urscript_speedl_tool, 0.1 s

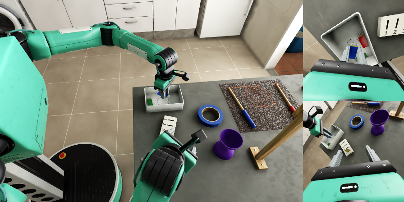R 80 517 254, 33 68 65, 74 24 -62, 76. L 46 646 562, 2 100 0, -55 1 -84, 24. Camera 1507, -2 78 63, 100 3 0

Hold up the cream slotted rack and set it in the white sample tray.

speedl(in_tool([0.011, -0.125, 0.184, 0.10, -0.25, -0.45]), a=5) # right
rq_move(79) # right
speedl(in_tool([0.011, 0.000, -0.097, -0.01, 0.40, 0.44]), a=5) # left
rq_move(224) # left
